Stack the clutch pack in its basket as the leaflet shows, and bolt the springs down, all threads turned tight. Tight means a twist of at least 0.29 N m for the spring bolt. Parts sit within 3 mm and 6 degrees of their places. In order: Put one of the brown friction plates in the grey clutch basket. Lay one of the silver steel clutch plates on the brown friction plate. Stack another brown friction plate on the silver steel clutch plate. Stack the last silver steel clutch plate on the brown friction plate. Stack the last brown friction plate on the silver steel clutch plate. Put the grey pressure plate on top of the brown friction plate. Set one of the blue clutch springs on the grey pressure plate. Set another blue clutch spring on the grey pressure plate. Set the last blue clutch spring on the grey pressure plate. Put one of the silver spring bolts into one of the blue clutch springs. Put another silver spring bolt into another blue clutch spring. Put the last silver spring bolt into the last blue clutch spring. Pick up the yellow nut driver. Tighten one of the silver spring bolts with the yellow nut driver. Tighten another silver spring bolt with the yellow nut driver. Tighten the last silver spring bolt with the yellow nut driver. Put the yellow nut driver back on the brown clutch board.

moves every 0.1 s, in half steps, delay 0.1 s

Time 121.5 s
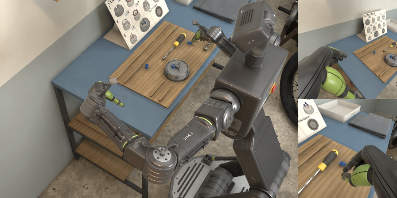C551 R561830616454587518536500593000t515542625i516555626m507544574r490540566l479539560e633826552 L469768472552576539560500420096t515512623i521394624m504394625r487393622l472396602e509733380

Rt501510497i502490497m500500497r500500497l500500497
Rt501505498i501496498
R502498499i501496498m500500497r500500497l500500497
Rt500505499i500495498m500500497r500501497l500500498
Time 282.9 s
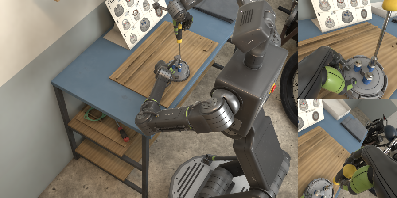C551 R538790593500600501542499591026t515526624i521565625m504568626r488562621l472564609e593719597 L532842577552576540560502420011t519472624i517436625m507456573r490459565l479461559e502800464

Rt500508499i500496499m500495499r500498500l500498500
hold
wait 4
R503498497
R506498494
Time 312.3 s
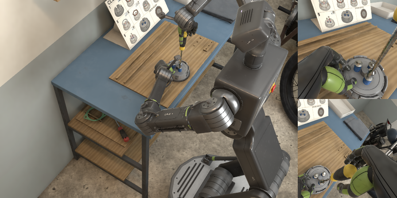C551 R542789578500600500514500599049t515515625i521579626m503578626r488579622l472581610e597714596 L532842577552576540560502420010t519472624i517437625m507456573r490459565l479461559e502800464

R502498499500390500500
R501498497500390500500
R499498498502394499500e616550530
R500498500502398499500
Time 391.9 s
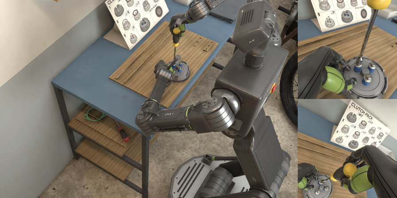C551 R535788583499600500455500589023t515529624i521568625m504567625r487563622l473565609e605728604 L532842577552576540560501420010t519472624i517437625m507456573r490459565l479461559e502800464

R501498497499612498500t501512497i499491498m500495499e401446452
R501498497499610498500t501506499i500496500m500498500e414438441
R501498497499610498500t500499500i500501500m500501500e426444439
R501498497499580498500t500498500i500503500m500503500r500503500l500503500e451464456
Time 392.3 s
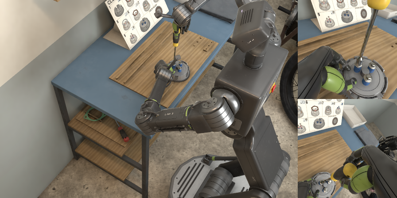C551 R535788583499600500535500594024t515529624i521569626m504568625r487563622l473565609e587717593 L532842577552576540560502420010t519472624i517437625m507456573r490459565l479461559e502800464

R501498497500534500500t500496500i500505500m500505500r500505500l500505500
R502498499500508500500t501488500i500510500m500510500r500512500l500513500
Ri500507500m500508500l500512500
Rr500510500l500509500
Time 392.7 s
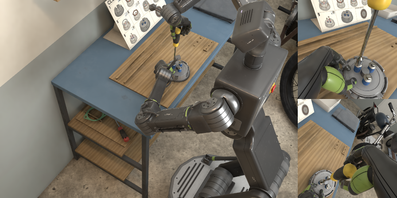C551 R535788583499600501558500581041t515520624i521577625m504576625r487572622l472574609e585715591 L532842577552576540560502420010t519472624i517437625m507456573r490459565l479461559e502800464

Rl500504500
hold
R501498497500498500500
R502498499500466500500
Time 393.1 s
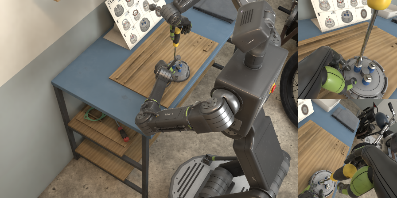C551 R535788583500600501558500582048t515515624i521578625m504578625r487579622l472581609e585715591 L532842577552576540560502420010t519472624i517437625m507456573r490459565l479461559e502800464

R500498500500422500500
R502498499502398499500e564492527
R502498499502390499500
R501498497501390497500e594514540
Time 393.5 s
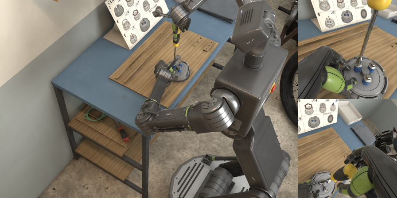C551 R535788583500600501503499600048t515515624i521578625m504578625r487579622l472581609e597714596 L532842577552576540560502420010t519472624i517437625m507456573r490459565l479461559e502800464

R501498497499390498500
R502498499500392500500e612538536
R502498499500394500500
R500498500500402500500
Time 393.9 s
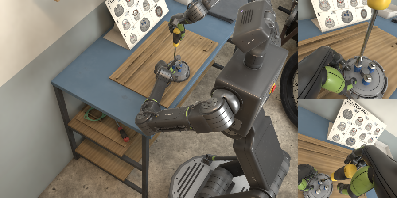C551 R535788583501600500436500577048t515515624i521578625m504578625r487579622l472581609e614719602 L532842577552576540560502420010t519472624i517437625m507456573r490459565l479461559e502800464

R500498500501414502500
R500498500500420500500e550528504
R499498498500422500500
R497496499500426500500e516542509
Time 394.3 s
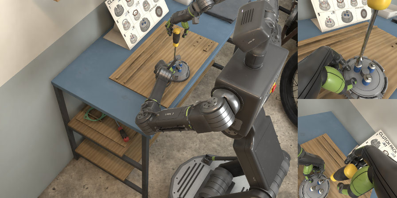C551 R535788583501600501401500513048t515515624i521578625m504578625r487579622l472581609e631729605 L532842577552576540560502420010t519472624i517437625m507456573r490459565l479461559e502800464

R498498501500426500500e503556514
R501500502500422500500e487554513
R500498500500418500500e470552512
R501498497500412500500
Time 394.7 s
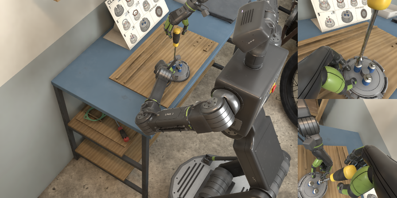C551 R535788583500600501407500464048t515515624i521578625m504578625r487579622l472581609e630738607 L532842577552576540560501420010t519472624i517437625m507456573r490459565l479461559e502800464

R501500497499402498500
R499498496500420500500t500509500i500492500m500492500r500491500l500492500
R497498497500498500500t500512500i500488500m500488500r500488500l500488500
R501498497502570499500t500512500i500488500m500488500r500487500l500488500
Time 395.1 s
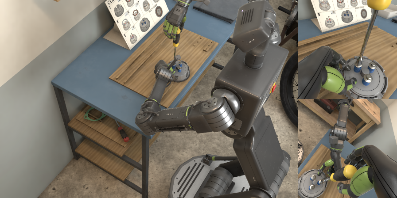C551 R535788583500600500447500415045t515517624i521577625m504577625r487577622l472579609e619743609 L532842577552576540560501420010t519472624i517437624m507456573r490459565l479461559e502800464

R506498498501594502500t500510500i500494500m500495500r500494500l500495500e566486494
R503498497499590503500t500497500i500499500m500495500r500495500l500495500
R499498496499586503500t501502499i499497499m500498499r500496500l500495500
R497498497500582500500t502509497i499493498m501497498e513480495
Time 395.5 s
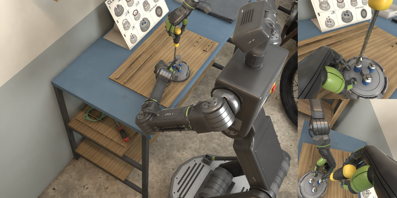C551 R536788583500600500409500458026t514526625i522567626m504567626r487565622l472567609e630741608 L532842577552576540560502420010t519472624i517437625m507456573r490459565l479461559e502800464

R497498497500582500500t502517496i499491498m501498499
R499498498501584502500t502516496i500491498
R499496498499586503500t502516496i500489497m500496499r500499500l500499500e468470498
R499498498498590501500i499488497m500494498r500498500l500498500
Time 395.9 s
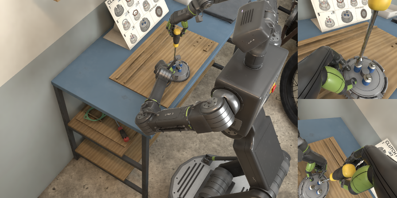C551 R535788583500600501402500518024t515528624i521567626m504566625r487561622l472563609e630737607 L532842577552576540560501420010t519472624i517437625m507456573r490459565l479461559e502800464

R499498498500600500500
R499498498500608500500i499488497e394460486
R497498497500612500500
R499498498500614500500e383468468
